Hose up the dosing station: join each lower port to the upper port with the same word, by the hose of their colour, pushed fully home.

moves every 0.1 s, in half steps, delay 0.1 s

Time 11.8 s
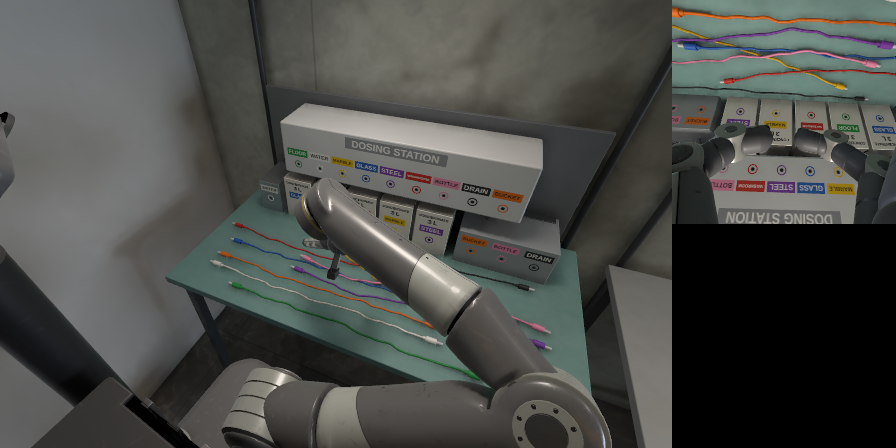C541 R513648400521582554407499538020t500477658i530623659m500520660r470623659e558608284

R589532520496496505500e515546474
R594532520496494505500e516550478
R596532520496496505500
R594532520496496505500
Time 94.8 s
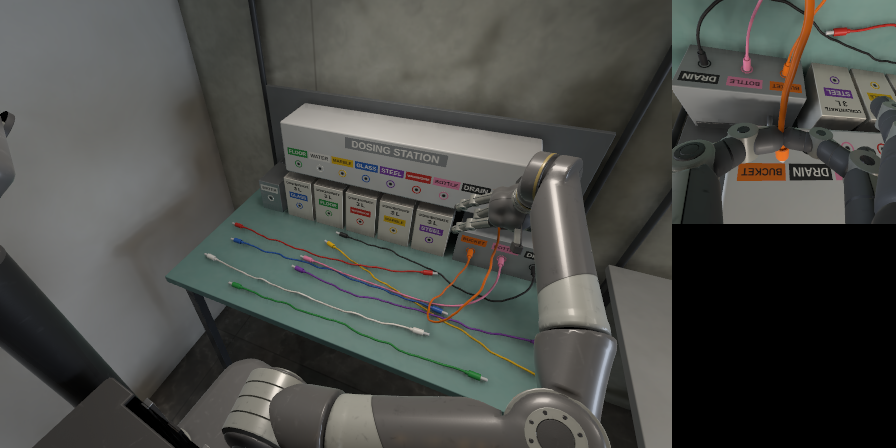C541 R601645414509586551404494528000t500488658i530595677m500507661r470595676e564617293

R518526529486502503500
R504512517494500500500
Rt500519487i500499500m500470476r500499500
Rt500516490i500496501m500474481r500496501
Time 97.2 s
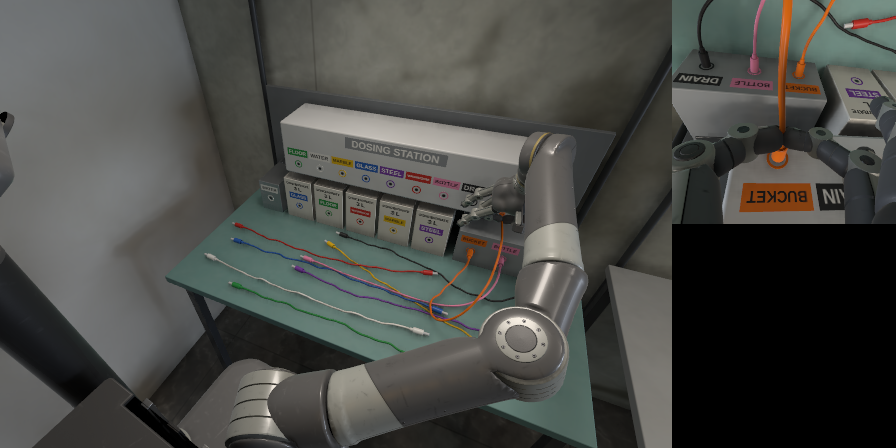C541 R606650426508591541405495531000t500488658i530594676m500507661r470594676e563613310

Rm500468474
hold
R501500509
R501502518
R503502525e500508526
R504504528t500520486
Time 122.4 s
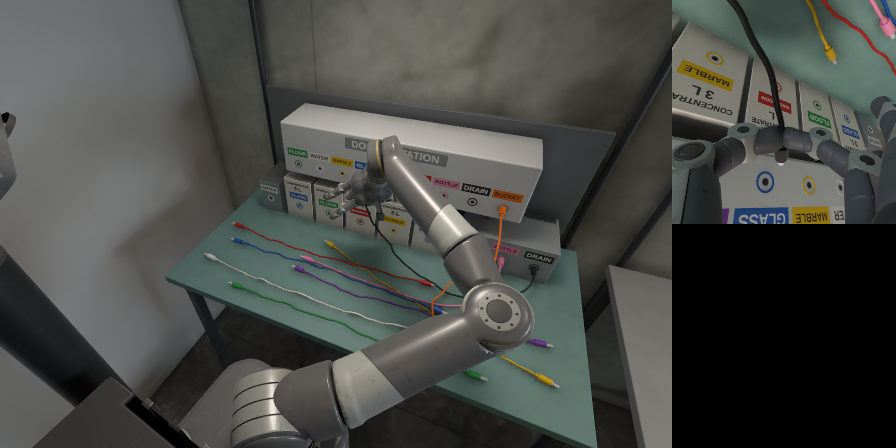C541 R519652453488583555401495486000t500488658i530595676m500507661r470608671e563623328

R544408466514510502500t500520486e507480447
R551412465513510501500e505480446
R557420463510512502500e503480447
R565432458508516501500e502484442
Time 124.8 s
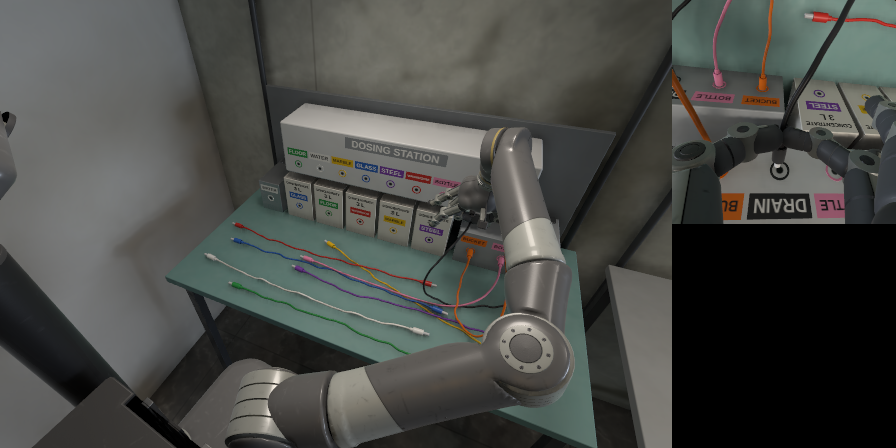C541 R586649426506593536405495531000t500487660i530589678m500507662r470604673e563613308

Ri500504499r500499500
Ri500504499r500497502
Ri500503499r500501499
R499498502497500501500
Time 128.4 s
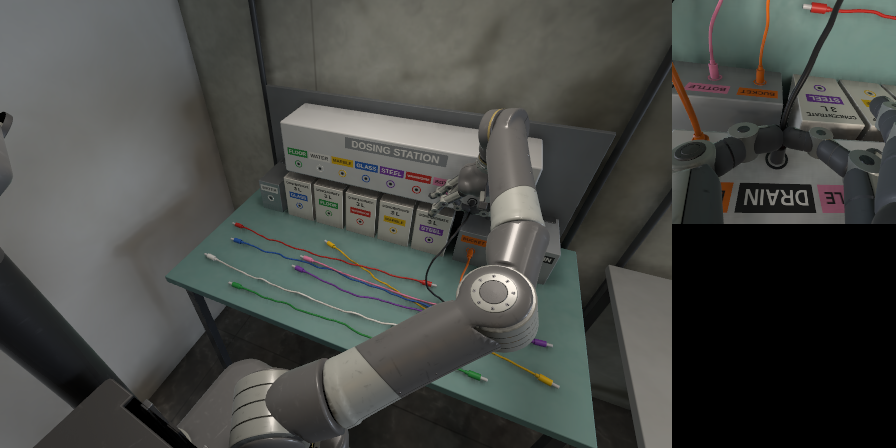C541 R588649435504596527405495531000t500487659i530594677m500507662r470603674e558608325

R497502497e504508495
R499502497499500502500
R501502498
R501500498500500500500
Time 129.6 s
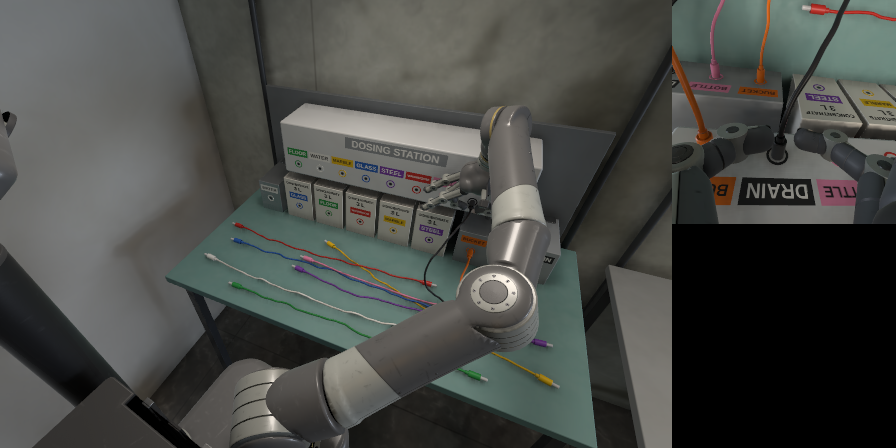C541 R587645434503596527405495530022t500477658i530621659m500522660r470624657e557606326

R460464507501486498500
R436482514501478498500t500501500e495492502
R415500521501470498500e501504503
R405518525501466498500e505512504
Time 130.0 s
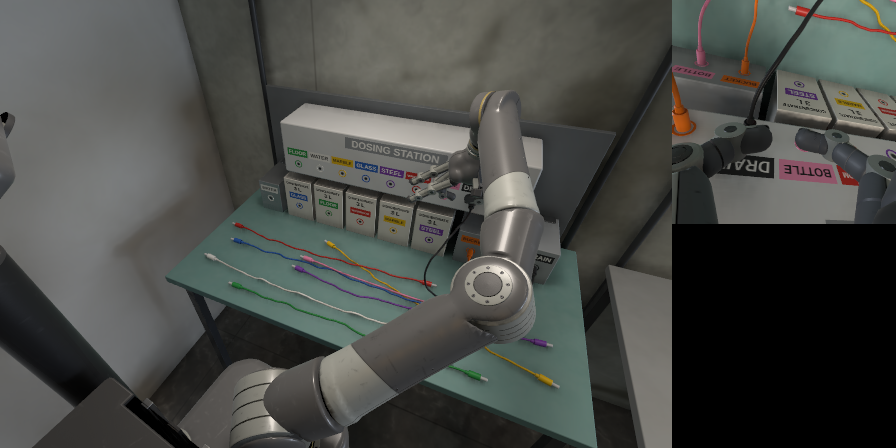C541 R577640437501596528402496517021t500477658i530624657m500521660r470625656e556604326

R402530526503464499500e508518508
R402538526503464499500e508524512
R405542525502464501500e508528518
R405546525503466503500e508532523
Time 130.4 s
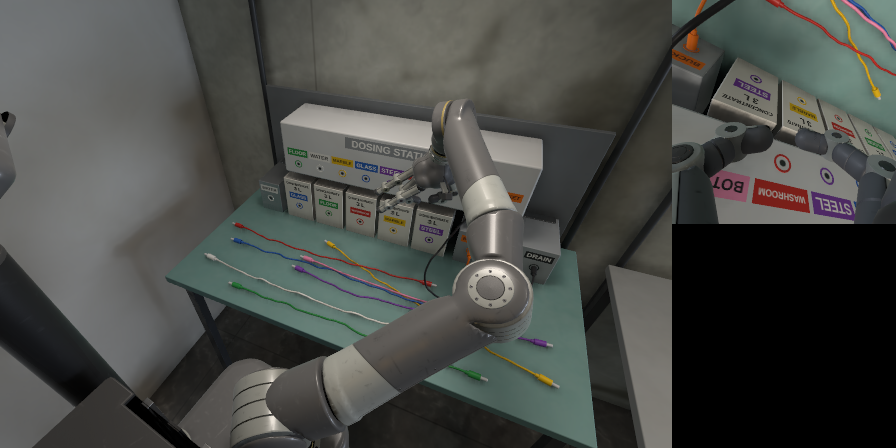C541 R552648443494596528401497486020t500477658i530625657m500521660r470625657e557609329

R408552524503466503500e507534525
R410556523502466501500e506536528
R410558523502468501500e503538534
R412560524503468503500e501538535
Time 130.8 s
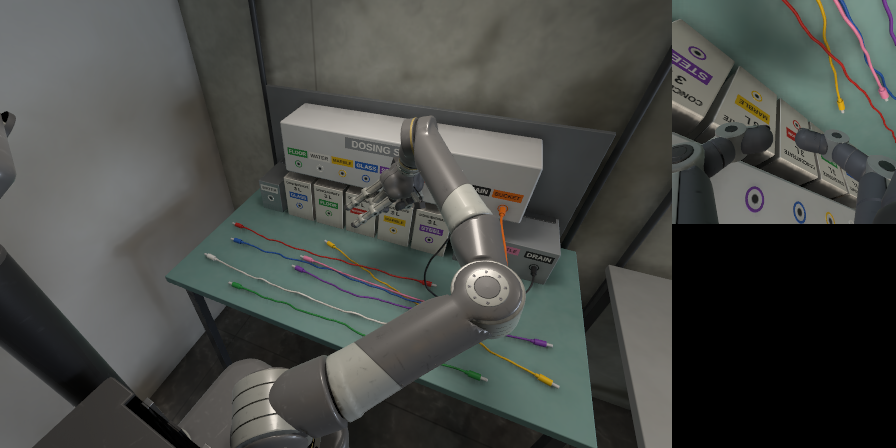C541 R532661449486595527408497462020t500477658i530625657m500521660r470625657e558616336

R413560522503468503500e497538538
R415560523501468503500e493538543
R416562524501468503500e491544548
R417566522501470503500e490546546
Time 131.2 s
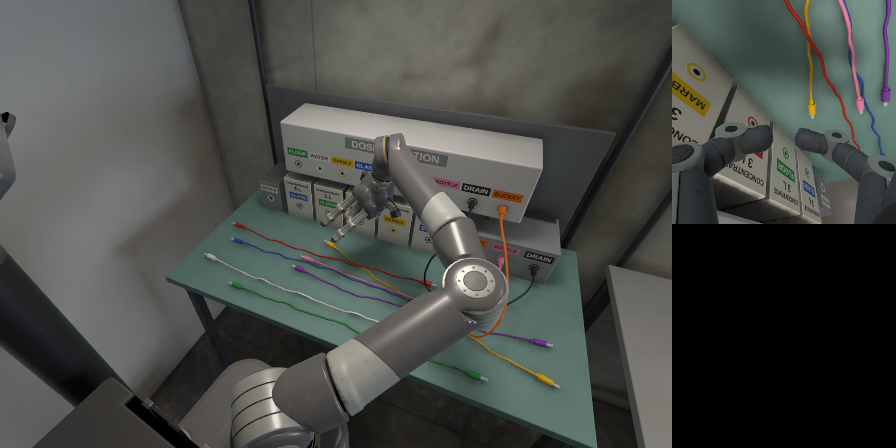C541 R512674455478595523420496440020t500477658i530625657m500521660r470625657e557625346

R420568521501470503500
R430570518503474503500
R446574514501480503500e490544530
R469562507502488501500e493538521
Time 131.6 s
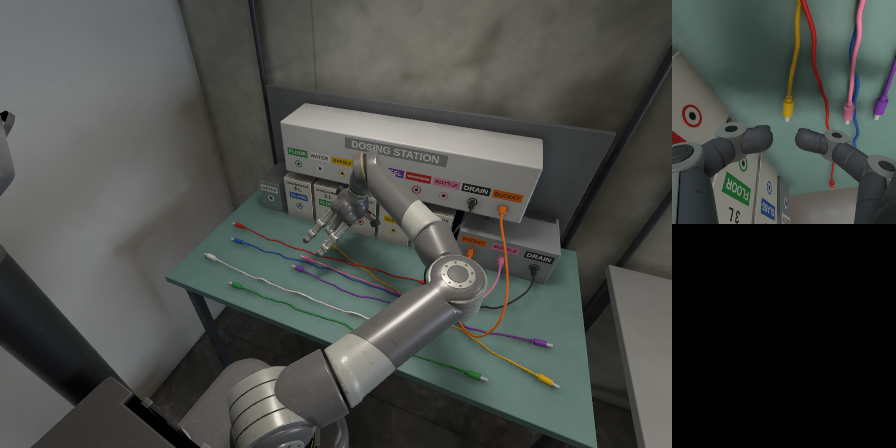C541 R498688458473594519432495426020t500477658i530625657m500521660r470625657e554631353

R488546504e502532505
R498522499
R500506500
hold
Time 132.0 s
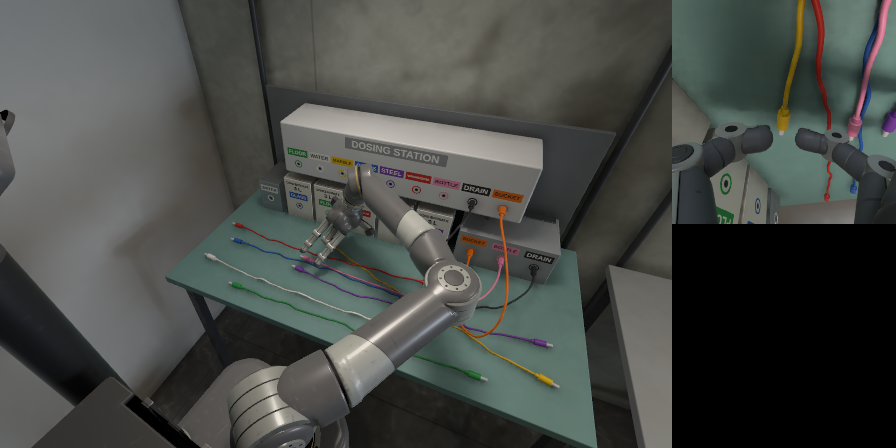C541 R495697459472594519435496424020t500477658i530625657m500521660r470625657e554638356

hold
R502516494500498500500
R503532493
R503540493
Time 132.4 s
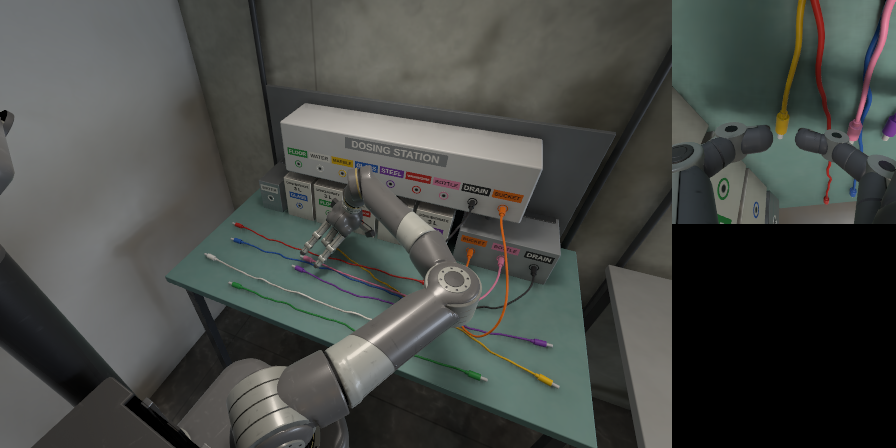C541 R495700458472594519436496424020t500477658i530625657m500521660r470625657e554640355

R502538494
R502534494e503522499
R501524498e503522499
R500510500e498508504
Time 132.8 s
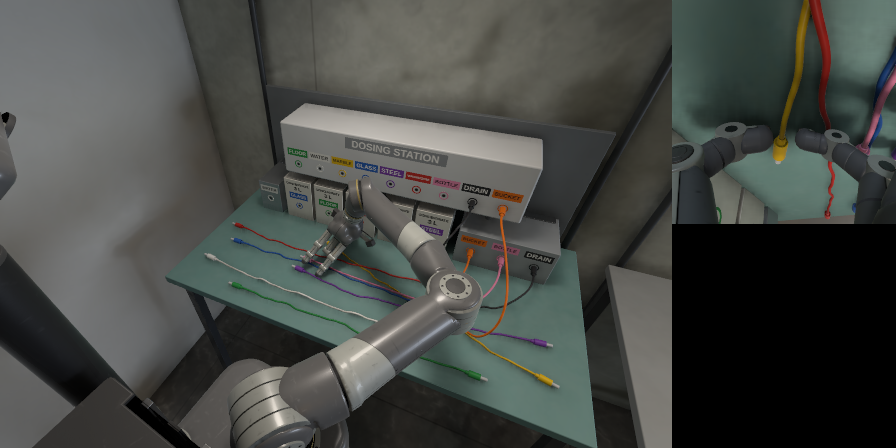C541 R496707457472594519436496424020t500477658i530625657m500521660r470625657e555644354

hold
hold
R500502500
Rt500499501
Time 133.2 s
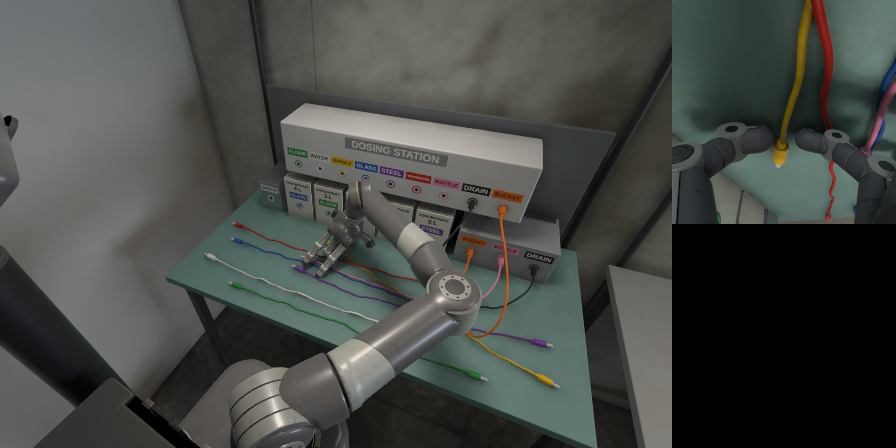C541 R496708458472594519436496424020t500478657i530625657m500521660r470625657e555644354

hold
Rt500500501m500499501
Rt500504500m500495500
hold
Rm500495500
Rt500503500m500495500
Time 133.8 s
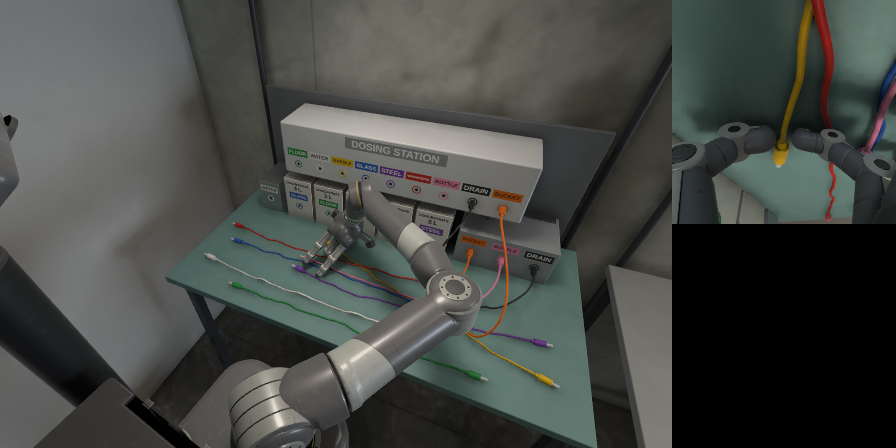C541 R496708458472594519436496424013t500481657i530625657m500517660r470625657e555644354

Rm500495500
Rt500503501m500495500
Rt500503501m500495500
Rt500504500m500495500
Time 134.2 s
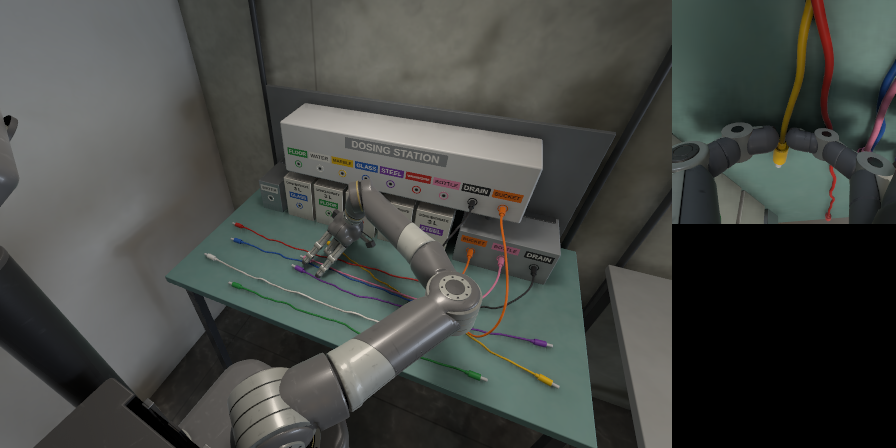C541 R496708458472594519436496424005t500483657i530625657m500511660r470625657e555644354

Rt500504500m500495500
Rt500504500m500494500
Rt500501500m500498499
Rt500509495i500496504m500485491r500497503
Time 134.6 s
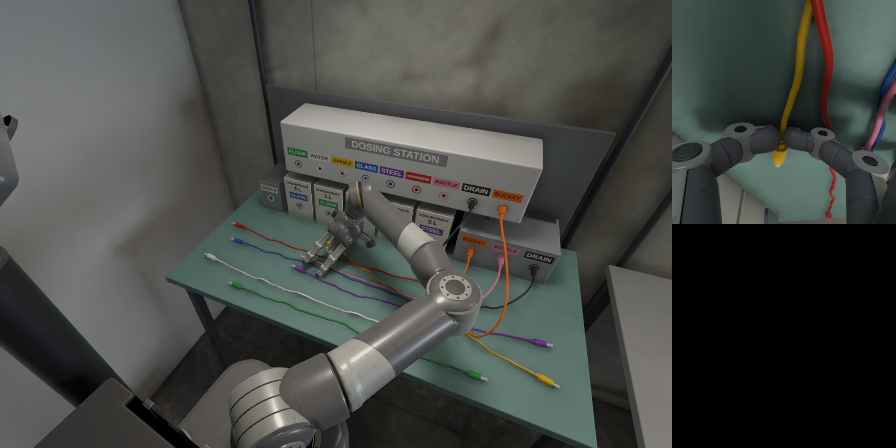C541 R496707458472594519436496424000t500485658i530625657m500509661r470625657e555644354

Rt500516490i500493506m500474481r500493506
Rt500521486i500493506m500469474r500493506
Ri500493506m500470476r500492506
R500502500500500500500i500492506r500492506
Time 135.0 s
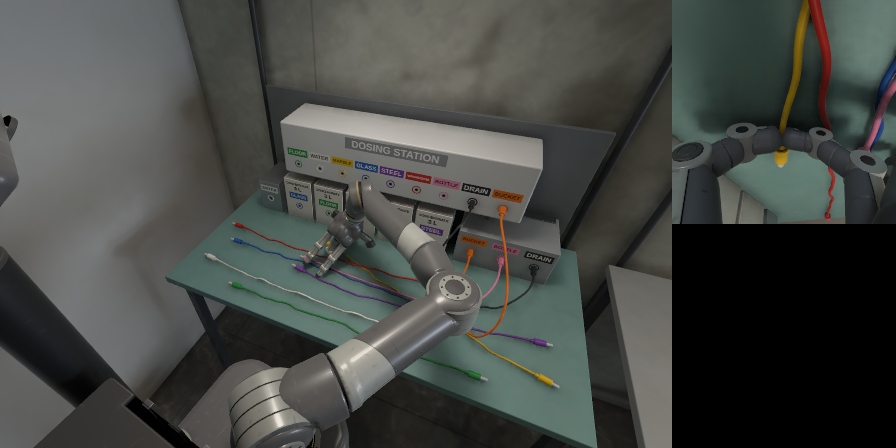C541 R496708457472594518436495424000t500487657i530623659m500507660r470619662e555644355

Rr500492506
Ri500492506r500492505
R501486503r500492505
R501466503i500492506m500469475r500492505
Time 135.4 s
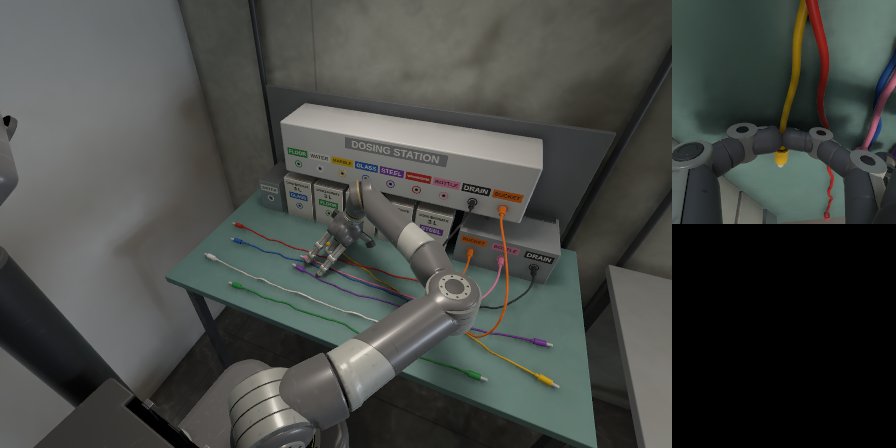C541 R496707457471594517436494424000t500487657i530618662m500507660r470608670e555643355

R502456501i500492506m500469476r500492505
R500456500t500516490i500492505m500474481r500492505e497478501
R500470500t500513492i500492505m500478485r500492504e500492500
Rt500510494i500492505m500483489e500498500
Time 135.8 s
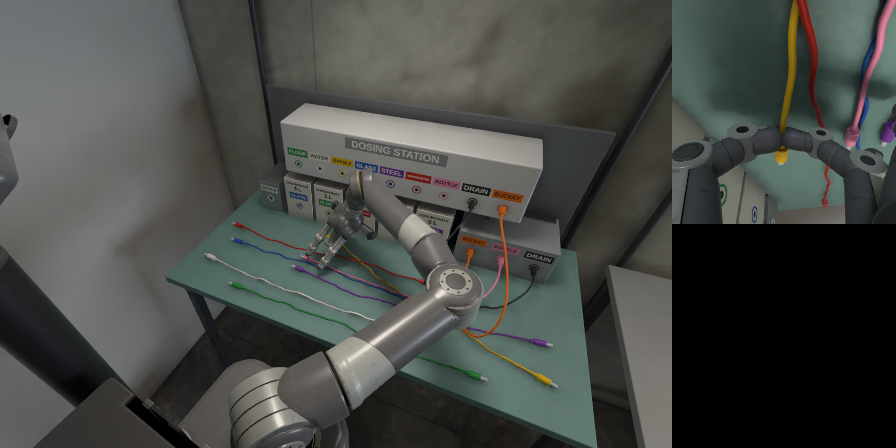C541 R496698457472594518436496424000t500487658i530608669m500507660r470599675e555639354

R500500500i500492505m500484490r500498501
Ri500492505r500499500
Rt500510494i500492504
Rr500500499
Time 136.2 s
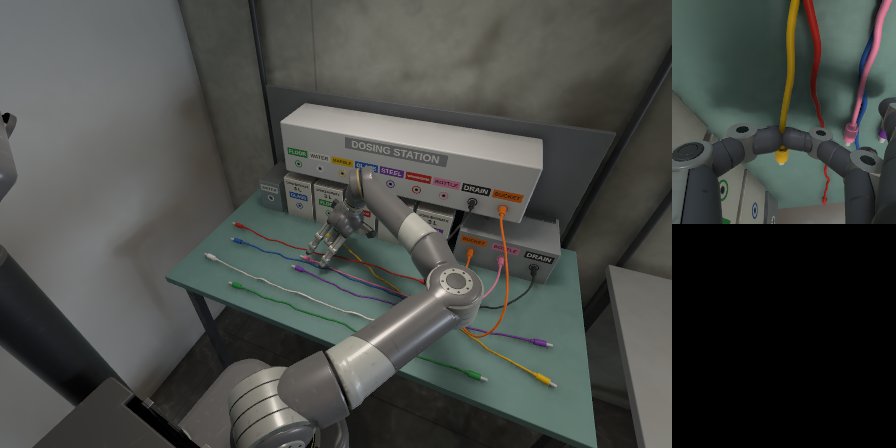C541 R496698457472594518436496424000t500487658i530600674m500507661r470596676e555639354

Rr500499500
Ri500497501
hold
hold
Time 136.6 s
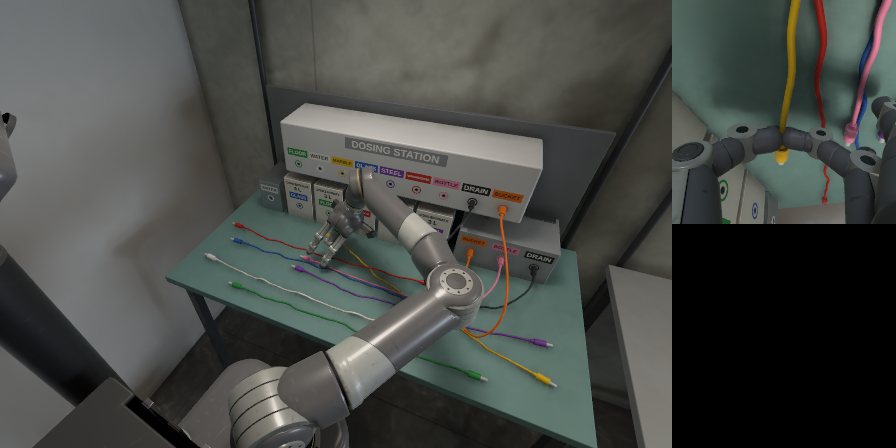C541 R496698457472594518436495424000t500487658i530594676m500507661r470595676e555639354

hold
hold
R503486499500502500500
R506472496500508500500
R515472491500516500500
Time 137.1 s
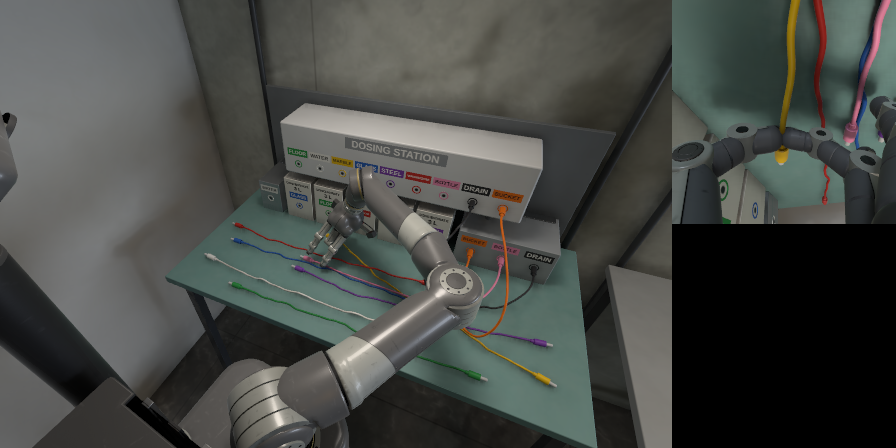C541 R496696457472594519435496425000t500487658i530594676m500507661r470595676e555637354

R521480485499522502500
R527482481501526503500t500511493m500482488
R533484479501532503500e524506458
R536488476501534503500t500513492i500501500m500479486
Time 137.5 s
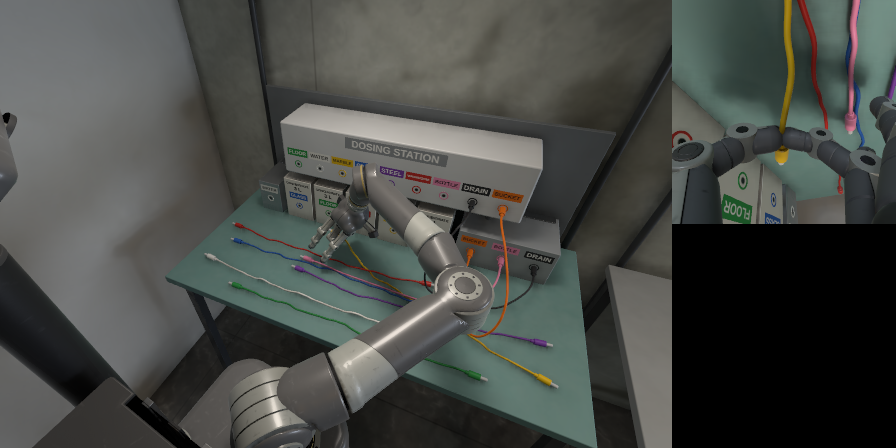C541 R501691454475594524422495438000t500487658i530594676m500507661r470595676e559636346

R535490478502534501500t500515491m500476483
R535490478502534501500t500517489m500473480
R535490478500534500500t500519487m500471477
R538492477500534500500t500520486m500468474e514498462
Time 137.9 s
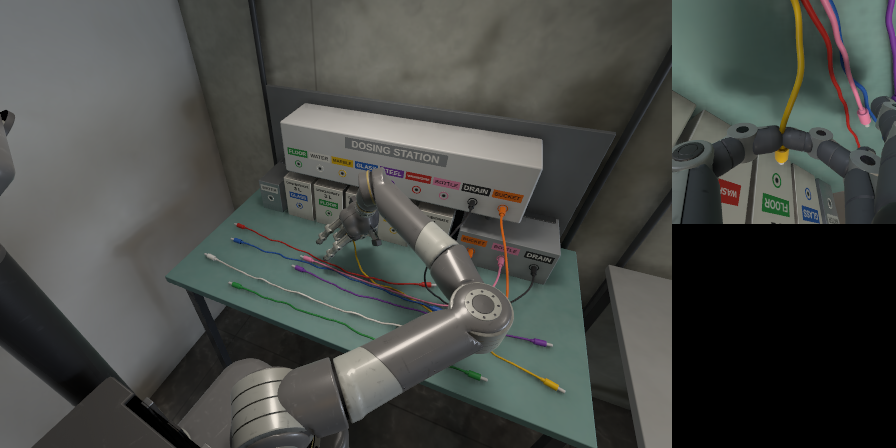C541 R509689449481593531408495461000t500487658i530595676m500507661r470595676e563635337

R535494478502534501500e514504462
R537494479502534501500e513502464
R536494480502534501500i500499500
R538498481500534500500
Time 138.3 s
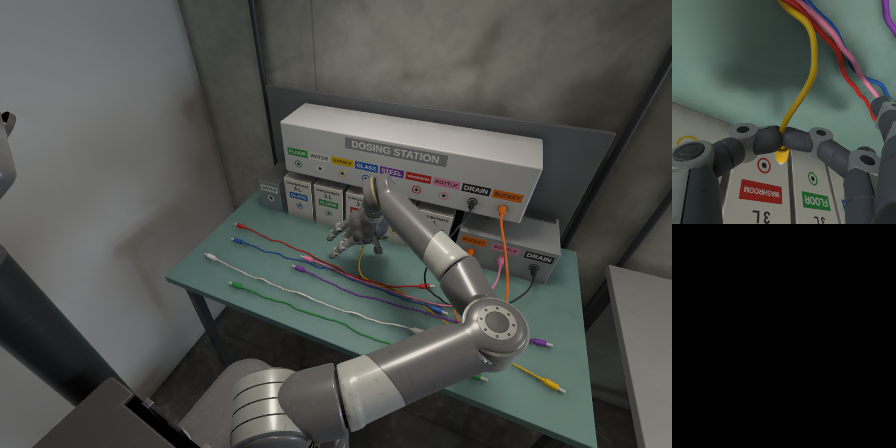C541 R517687445489593536402494483000t500487658i530595676m500507661r470595676e565635330

R540498482501534498500
R539498484503534499500
R538502488503532499500e505502478
R535506493500528500500
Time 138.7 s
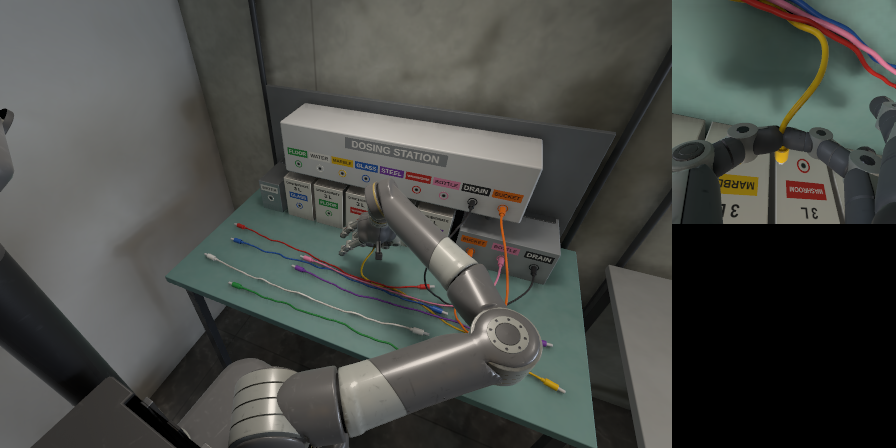C541 R527687440500592540401494513000t500487658i530594677m500507661r470595676e567634323

R533510503500524500500
R531520519501518498500
R527530533501510498500
R520532536500504500500e497524529
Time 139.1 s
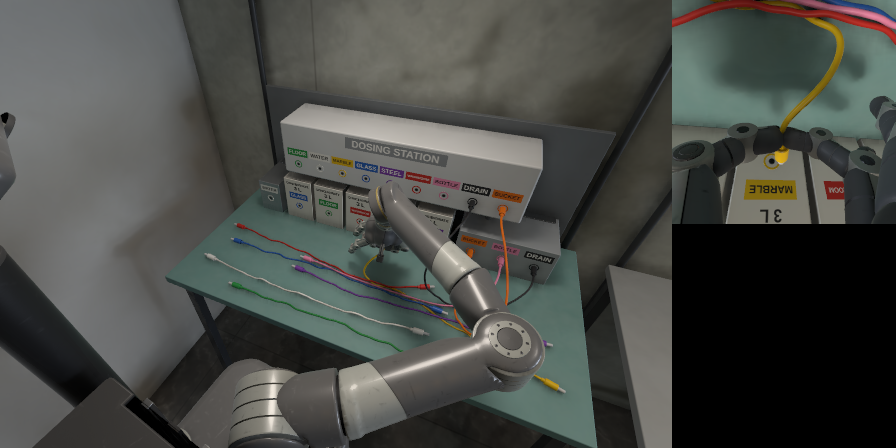C541 R533690442506592540404494528000t500487658i530594676m500507661r470595676e566634324

R514524530
R508514516t500519487m500470476
Rt500517488i500499500m500472479r500499500
Rt500515490m500475482r500498501
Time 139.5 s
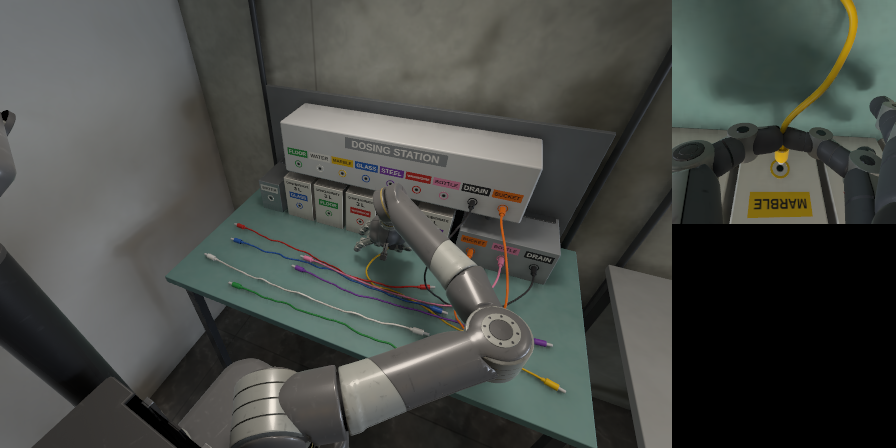C541 R537695448507592539405494530000t500487658i530594676m500507661r470595676e566638328

Rt500512493i500497501m500480487r500496502
Rt500510494i500498501m500483489r500498501
R500498500i500500501r500499500
R504494506i500502500r500502499
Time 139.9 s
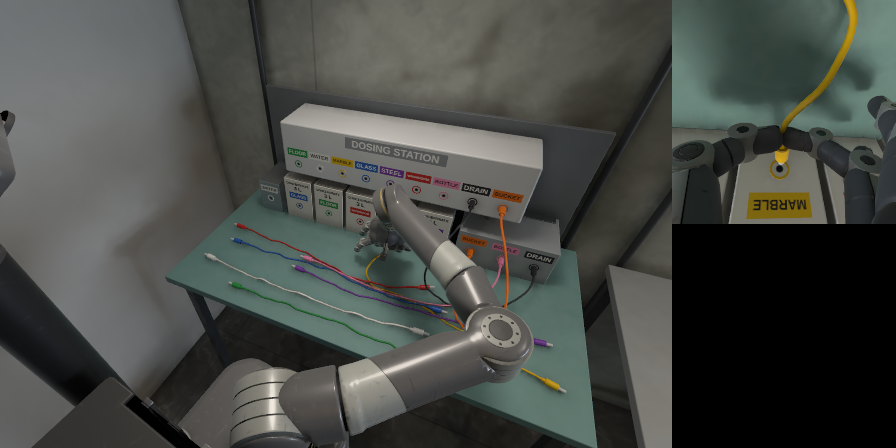C541 R537695448507592539405494530000t500487658i530592677m500507661r470591678e566638328

R508490512500502500500i500502499
R508496516
R506502518
R504506517r500501499
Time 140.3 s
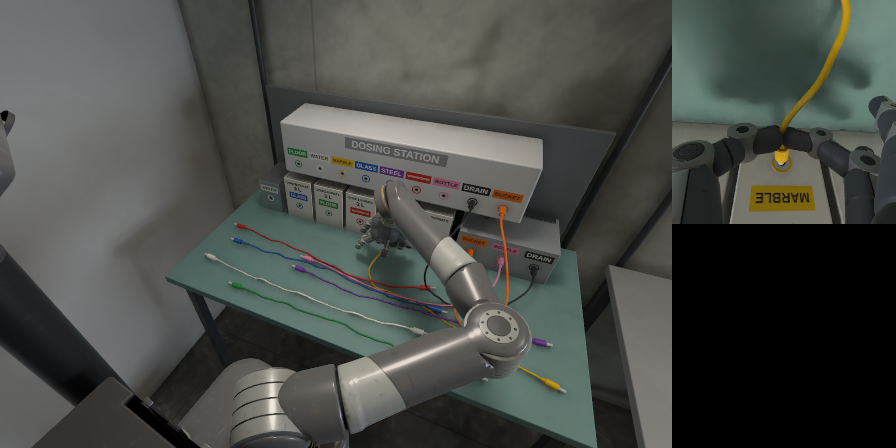C541 R538694451507592539405494531000t500487658i530593677m500507661r470593677e565637331

R502506516i500501500
R498502514
R495498513
R495498511t500512493m500480487r500501500
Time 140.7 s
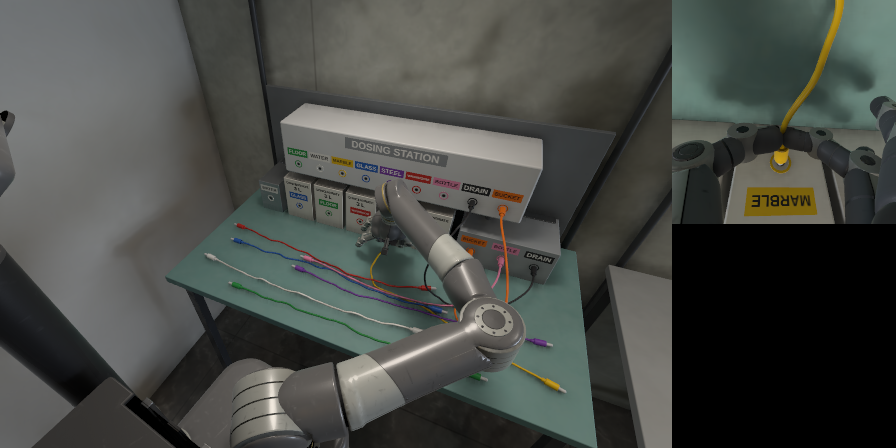C541 R538695453507592539405494531000t500487658i530595676m500507661r470594676e564637333

R500498511t500514491m500477484
R505498509t500516489m500474481
Rt500518488m500472478
Rt500519487m500469476
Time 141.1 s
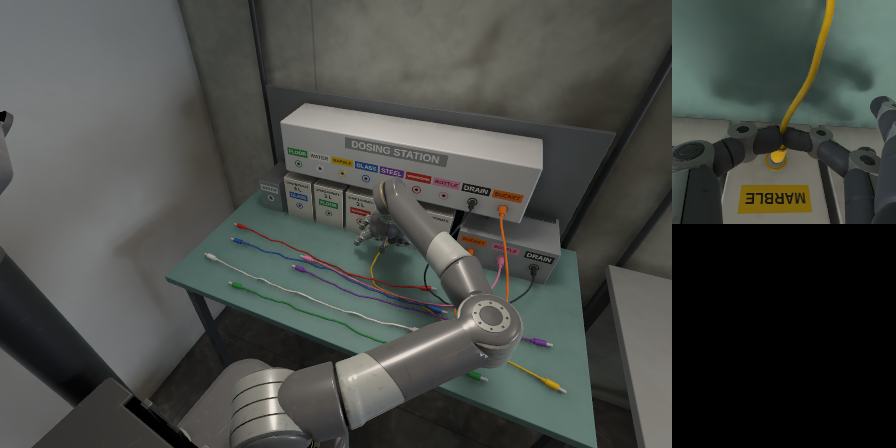C541 R538695455507592539405494531000t500487658i530595677m500507661r470595676e564637334

Rt500520486m500468474
hold
R504502510
R506502516e496510516
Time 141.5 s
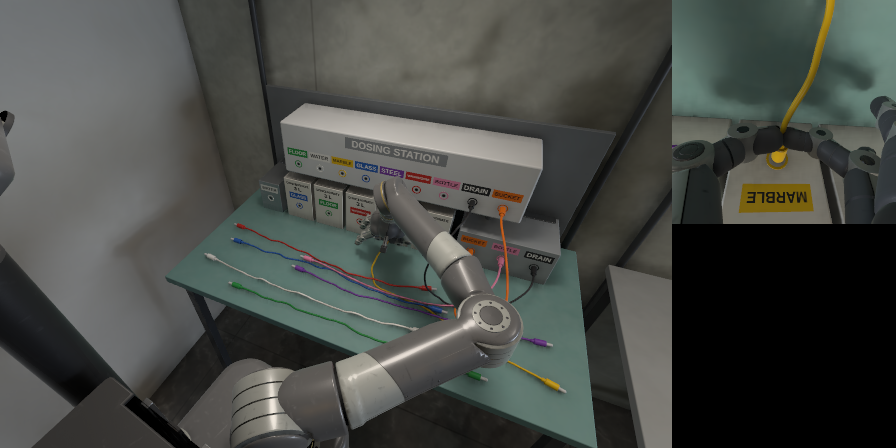C541 R538695455507592539405494531000t500487658i530595677m500507661r470595676e564637335

R510502522
R513502525
R514502530
R517502533m500468475
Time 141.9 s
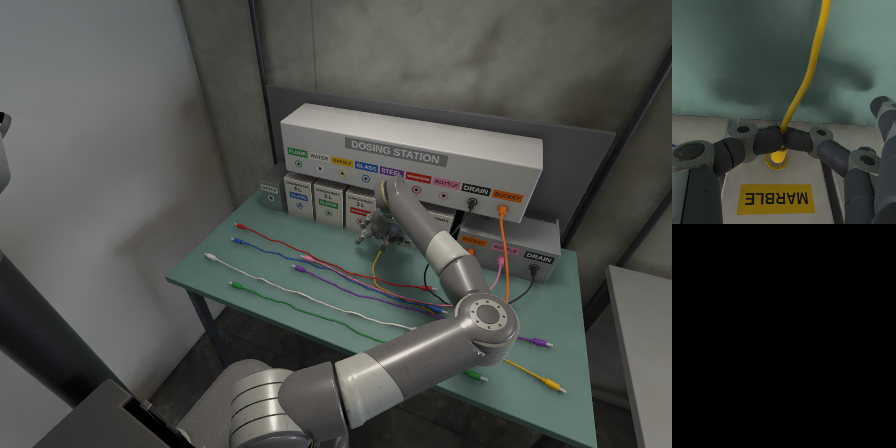C541 R539695457507592539405494531000t500487657i530595677m500507660r470595676e563638337

R513502527
Rt500518488m500471478
Rt500516490i500502499m500473481r500502499
Rt500514492i500504498m500476485r500504498
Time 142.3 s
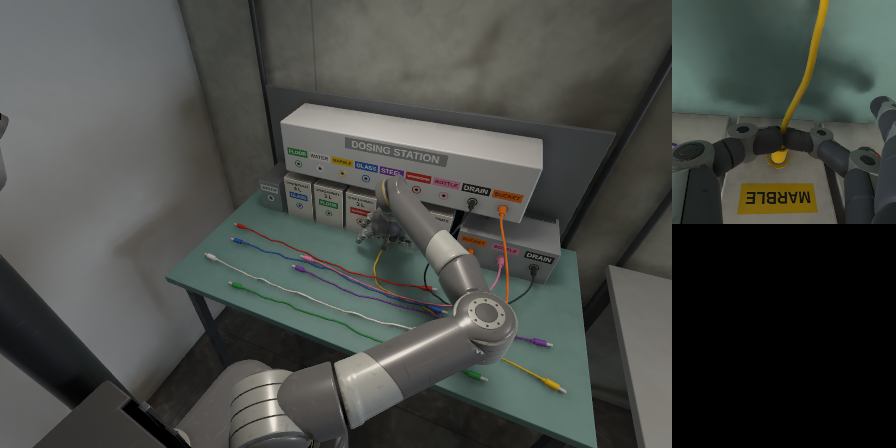C541 R539695457507592539405494531000t500487657i530595677m500507660r470595676e563638337

R512502524t500512493i500506497m500479487r500506497
R508502516i500507496m500480488r500507497
R503500508i500506497m500480487r500506497
R500500500t500513493i500505497m500479487r500504498
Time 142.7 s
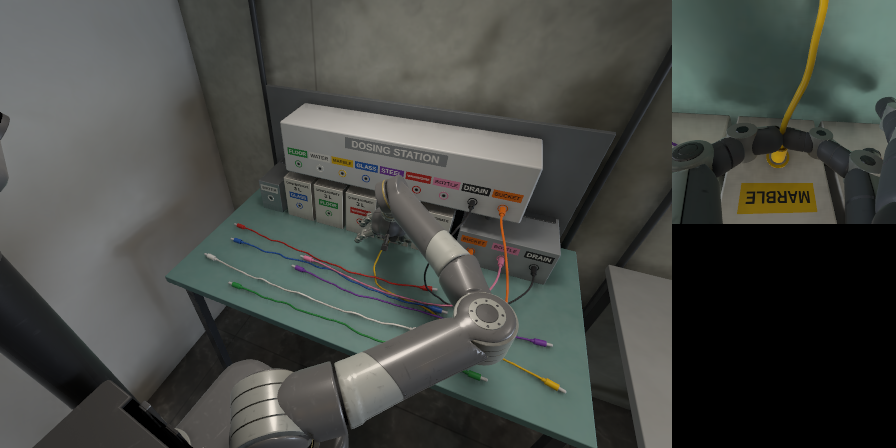C541 R539695457507592540405494531000t500487657i530601673m500507660r470602673e563638336

R497500492m500478486
R498500495t500514492i500501499m500478485
Rm500477484
Rt500515491i500497502m500476483r500498501
